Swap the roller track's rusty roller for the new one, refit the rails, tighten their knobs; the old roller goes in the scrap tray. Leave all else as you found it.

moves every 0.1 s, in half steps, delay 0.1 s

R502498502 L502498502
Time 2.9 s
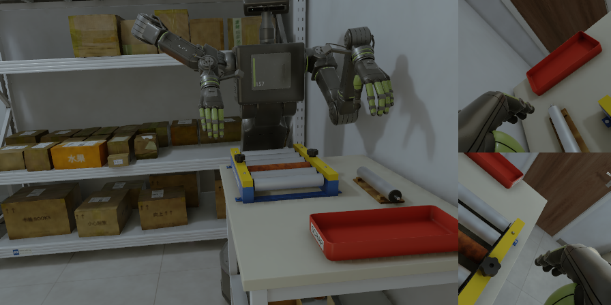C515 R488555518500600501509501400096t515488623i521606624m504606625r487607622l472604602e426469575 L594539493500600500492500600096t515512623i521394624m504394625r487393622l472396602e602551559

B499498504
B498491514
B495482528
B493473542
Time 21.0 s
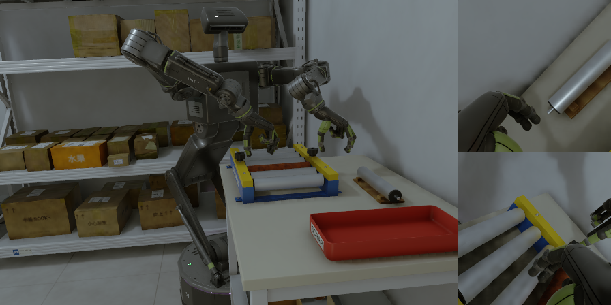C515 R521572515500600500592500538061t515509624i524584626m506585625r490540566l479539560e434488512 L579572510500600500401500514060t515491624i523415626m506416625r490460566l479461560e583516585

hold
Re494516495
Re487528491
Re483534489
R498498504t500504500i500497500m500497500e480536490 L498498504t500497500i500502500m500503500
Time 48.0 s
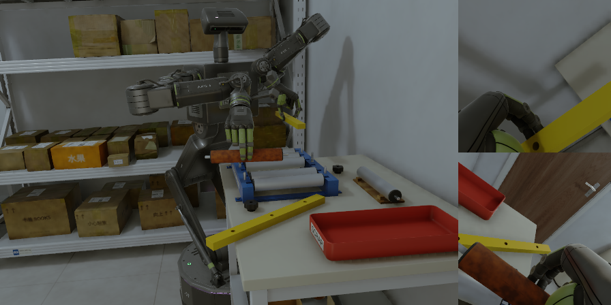C515 R505564473498599484494484401029t516524624i523569625m506568625r490541557l478541552e430525506 L555558582500600500400500491023t516473625i524435625m507435625r490457556l478458551e587473611

R426496425496514500500
R423496426495512502500
R423496426495512502500
R423496426495512502500
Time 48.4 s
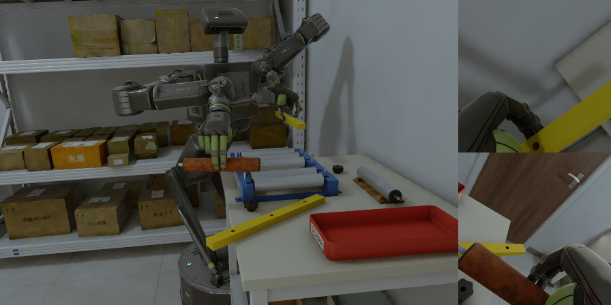C515 R488564456496598482485481403029t516524624i523568625m506568625r490542556l478542551e419526509 L555558582500600500400500491023t516473625i524435625m507435625r490457556l478458551e587473611

R425496426495512502500
R423496426493514501500e477494511
R425494426493514501500
R425494426495512502500
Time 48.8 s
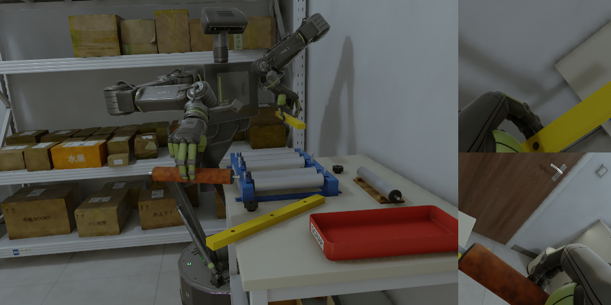C515 R472565438493597479475478406029t516524624i523568625m506568625r490542556l478542551e414525512 L555558582500600500400500491023t516473625i524435625m507435625r490457556l478458551e587473611

R425496426496512500500
R423496426496514500500
R425494426495514502500
R427494427493512501500
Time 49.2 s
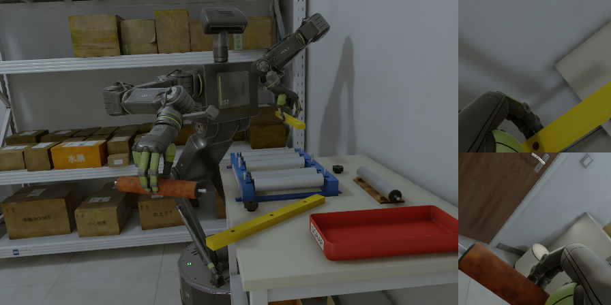C515 R455565421490597477466475409029t516524624i523568625m506568625r490542556l478542551e415526512 L555558582500600500400500491023t516473625i524435625m507435625r490457556l478458551e587473611

R427496427493512501500e524496488
R429496428495512502500
R439494438495510502500
R454496454495508502500
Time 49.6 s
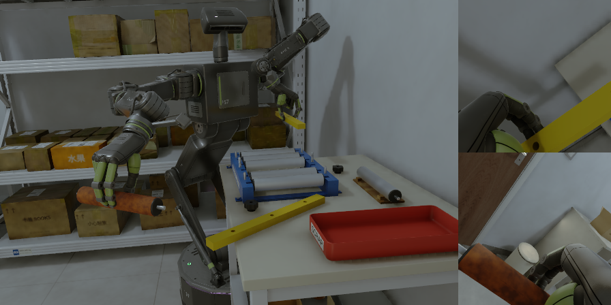C515 R439565405488596475459472413029t516524624i523568625m506568625r490542556l478542551e421525509 L555558582500600500400500491023t516473625i524435625m507435625r490457556l478458551e588473611

R476494477
hold
hold
R503494504 Lt502479493i498510497
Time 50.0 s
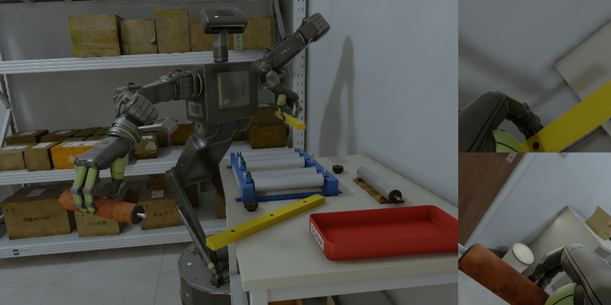C515 R436565401487596474457471414029t516524624i523568625m506568625r490542556l478542551e424526508 L555558582500600500400500491023t516473625i524435625m507435625r490457556l478458551e588473611

hold
hold
hold
hold
hold
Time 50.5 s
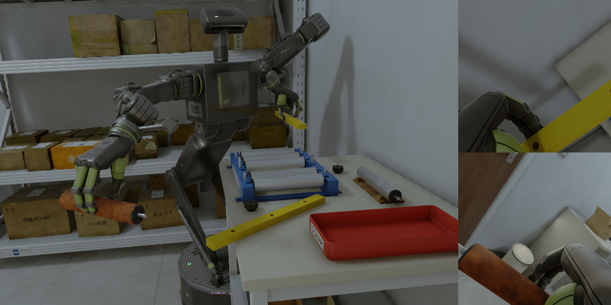C515 R436565401487596474457471414029t516524624i523568625m506568625r490542556l478542551e424526508 L555558582500600500400500491023t516472625i523435625m507435625r490457556l478458551e588473611

R503494504t502534487r500501500
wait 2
R500494504
hold
B500500503
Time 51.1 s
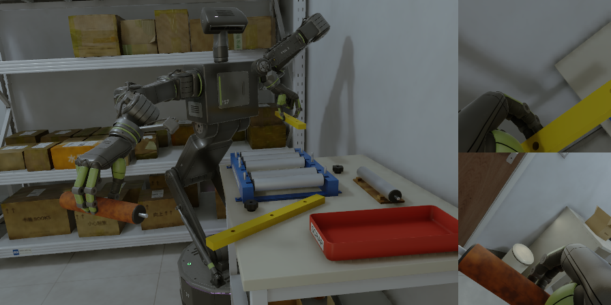C515 R436565401487596474457471415029t515524624i523568625m506568625r490543556l478542551e424526508 L555558582500600500400500491023t516472625i523435625m507435625r490457556l478458551e588473611

B502501512
B504502526
B506503540
B507504552
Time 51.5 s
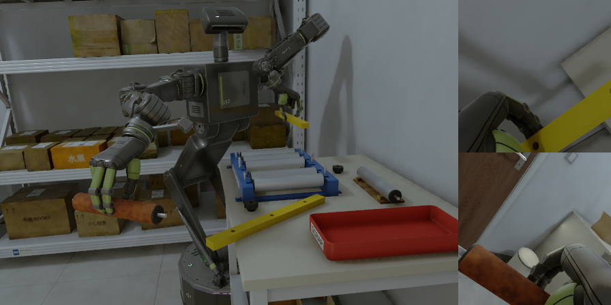C515 R453565398489596473463471412029t515524624i523568625m506568625r490543556l478542551e434526503 L559558586500600500401500484023t516472625i523435625m507435625r490457556l478458551e590473618

B508504561
R499494504500502500500 B509505568
B510505573
B510505574
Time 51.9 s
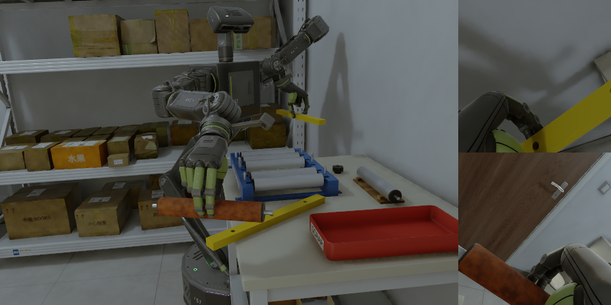C515 R503565394494596472481471406029t515524624i523568625m506568625r490543556l478542551e464526493 L570558600500600500406500465023t516472625i523435625m507435625r490457556l478458551e593473637

B510505574
R499494504 B510506570
B509505564
B508504557
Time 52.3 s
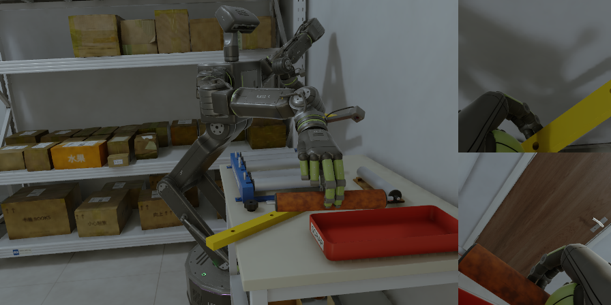C515 R557565401500596471502471404029t515524624i523568625m506568625r490543556l478542551e497526489 L578558616499600500416500446023t516472625i523435625m507435625r490457556l478458551e592473657

B506503545
B504502533
B502501519
hold
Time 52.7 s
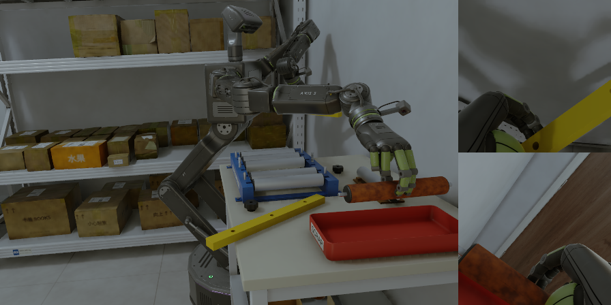C515 R582565408503596471512471405029t515524624i523568625m506568625r490543556l478542551e513526490 L580558625499600500422500437023t516472625i523435625m507435625r490457556l478458551e590473667

hold
hold
hold
hold
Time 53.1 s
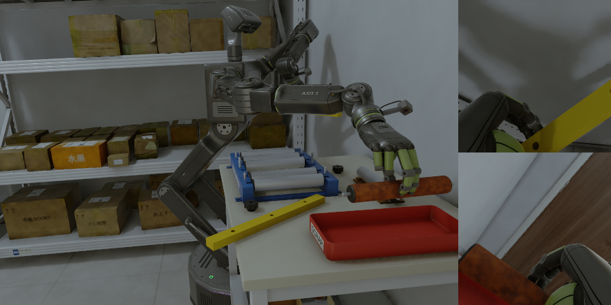C515 R582565408504596471512471405029t515524624i523568625m506568625r490543556l478542551e513526490 L580558624500600500422500437023t516472625i523435625m507435625r490457556l478458551e590473667

R497514506500502500500
R493532508500504500500
R491538509500504500500
R493532508500504500500
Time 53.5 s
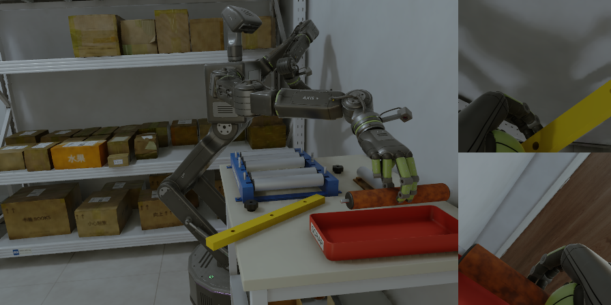C515 R581571409503596471510471405029t515524624i523568625m506568625r490543556l478542551e513528490 L580558624500600500422500437023t516472625i523435625m507435625r490457556l478458551e590473667

R495516507
hold
Lt501479493i499510498m499509496
hold
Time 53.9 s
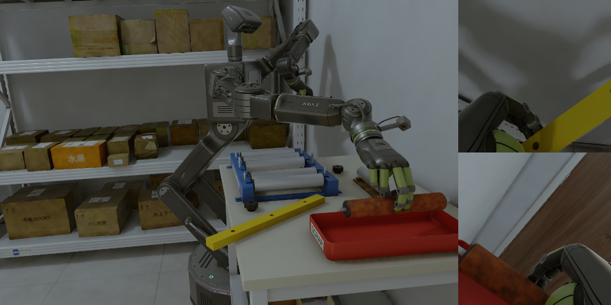C515 R581574410502596471508471405029t515524624i523568625m506568625r490543556l478542551e512529490 L580558624500600500422500437023t516472624i523434625m507434625r490457556l478458551e590473667

R499494503
hold
R498506505
R495528507t504534487m499482492
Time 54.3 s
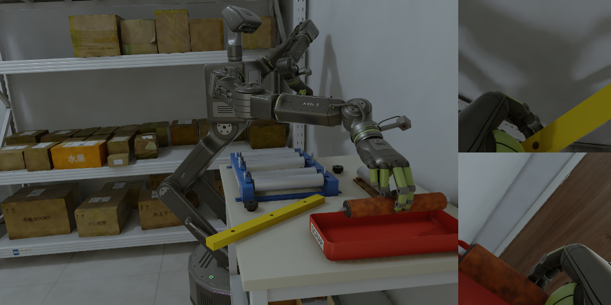C515 R581575410502596471508471405029t515524624i523568625m506568625r490543556l478542551e513529490 L580558624500600500422500437023t515472624i524434626m507434625r490457556l478458551e590473667

R493546508
R495550507
R497542506
R497530504
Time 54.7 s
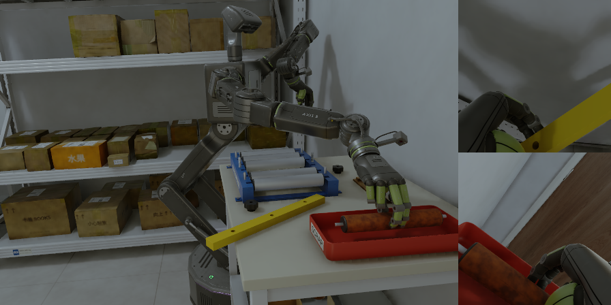C515 R580586410502596471508471405029t516524624i523568625m506568625r490543556l478542551e513534490 L580558624500600500422500437023t515472624i524434626m507434625r490457556l478458551e590473667

R499516503
R498504505
hold
hold
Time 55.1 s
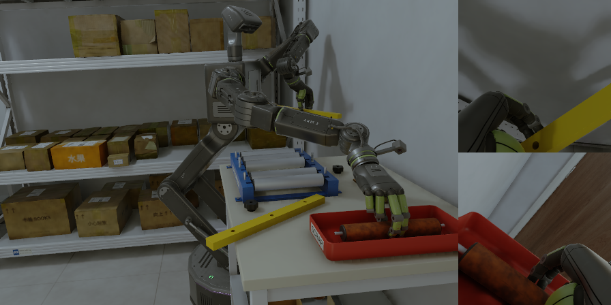C515 R580589411502596471508471405029t516524624i523568625m506568625r490543556l478542551e513535491 L580558625500600500422500437023t515472624i524434626m507434625r490457556l478458551e590473667

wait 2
Rt502526492i499488497m500487495
Rt500509498i500496499m500495498
R499492503t500499500i500501500m500501500
R499488503t500497500i500503500m500503500
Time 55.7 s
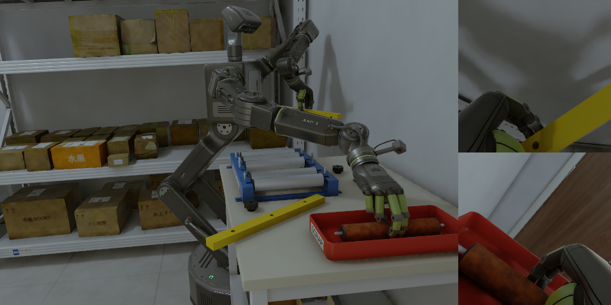C515 R580589411502596471508471405032t515522624i524569625m506569625r490543556l478542551e513535491 L580558624500600500422500437023t515472624i524434626m507434625r490457556l478458551e590473667

R498462501500490500500t500496500i500505500m500505500
R497434502503480501500t500488499i500514500m500513500r500499502l500498504
R498420508505472502500t500490500i500510500m500510500r500498506l500499503
R503420517507466501500t500494500i500506500r500499504l501498506e459464489
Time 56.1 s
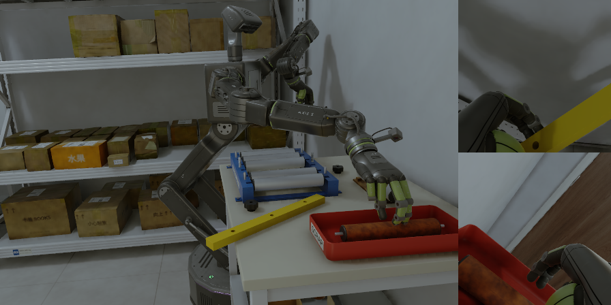C515 R580577411505596474521473406053t515513624i524581625m506580625r490542559l478540554e507530489 L580558625500600500422500437023t515472624i524434626m507434625r490457556l478458551e590473667

R508438535506464503500m500501500
R513462552506464506500r500500502l500500503
R520482564506462506500t500501500l500500502
R521492571505464504500r500500502
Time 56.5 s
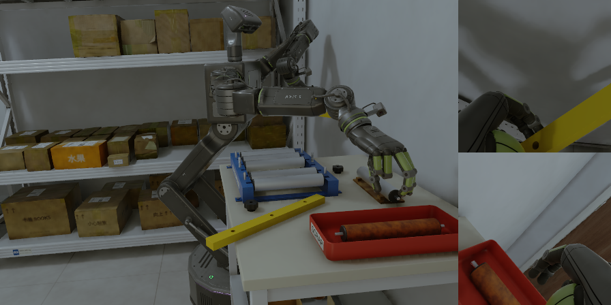C515 R583568421508598480547478414055t515512624i524581625m506581625r490541562l478540558e499526487 L580558625500600500422500437023t515472624i524434626m507434625r490457556l478458551e590473667

R520496573505464504500r500500502
R520496573506464506500r500500502l501500501
R521498571506464506500r500500502
R522498572506464506500
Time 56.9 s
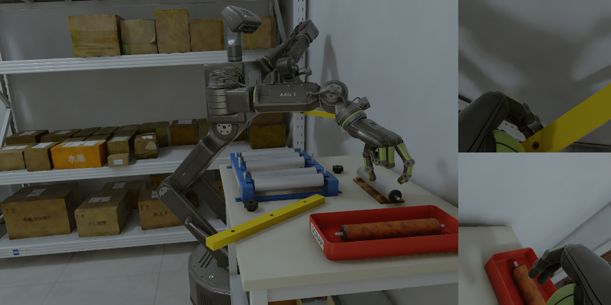C515 R588568437509599486569483430054t515512624i524581625m506581625r490541564l479539559e494525487 L580558625500600500422500437023t515472624i524434626m507434625r490457556l478458551e590473667

R522496572506464506500r500499501
R522496572506464506500r500499501 Lt502480494i499511497
R522498572506464506500
R522498572505464504500e506492499
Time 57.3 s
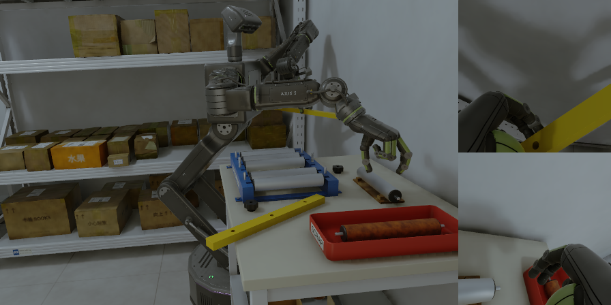C515 R593568452508599492586489451054t515512624i524581625m506581625r490540566l479539559e494526487 L580558625500600500422500437023t515472624i524434626m507434625r490457556l478458551e590473667

R522496572505464504500
R522496572504464507500
R523500574504464507500
R521502571506464506500
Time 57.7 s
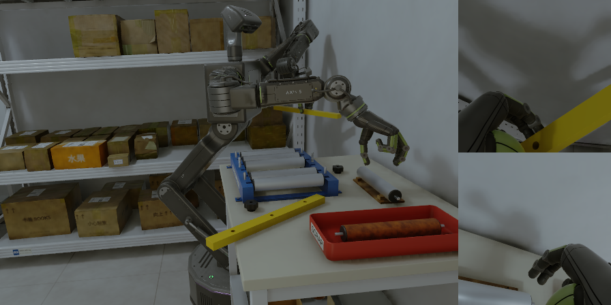C515 R598568468505600496597494476054t515512624i524581625m506581625r490540566l479539559e497525487 L580558625500600500422500437023t515472624i524434626m507434625r490457556l478458551e590473667

R517516559506464506500
R513532543503466505500
R508542523500470504500
R502542508500478504500
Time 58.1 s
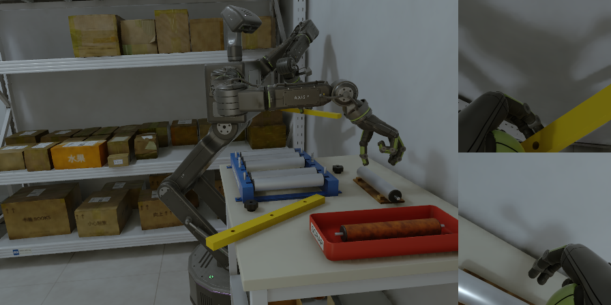C515 R601575477501600499600499501054t515512624i524581625m506581625r490540566l479539559e501527488 L580558625500600500422500437023t515472624i524434626m507434625r490457556l478458551e590473667

R499526503501488502500
R497508502
R497498502
hold
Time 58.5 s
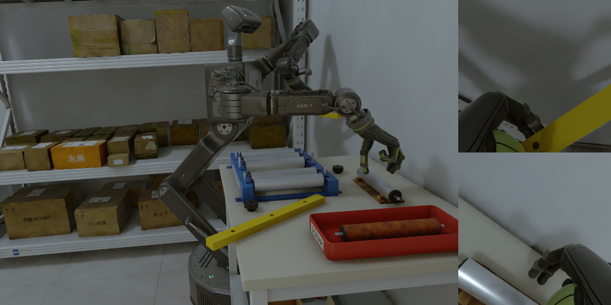C515 R601579478500600500600500507054t515512624i524581625m506581625r490540566l479539559e502529488 L580558624500600500422500437023t515472624i524434626m507434625r490457556l478458551e590473667

R499500503t500505500i500495500m500495500
R498512501
R496526500t500505500i500495500m500495500
R497532502t500504500i500495500m500495500
